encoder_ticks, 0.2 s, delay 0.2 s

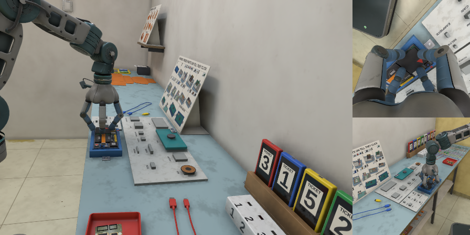R joints 60 -79 15 105 0 60 40, 490 -26 51, 0 0 -100, 93 -36 0, 44, tips 0 -32 157, 32 0 157, 0 31 157, -32 0 157. Torso joints 430. Camera 178 -834 389, 60 74 -31, 80 -60 11
2735,1147,2218,3247,2049,2726,2500,44,0,-32,157,32,0,157,0,31,157,-32,0,157,430

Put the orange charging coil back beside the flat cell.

2751,1212,2227,3205,2049,2760,2419,39,0,-29,157,28,0,157,0,28,157,-28,0,157,430
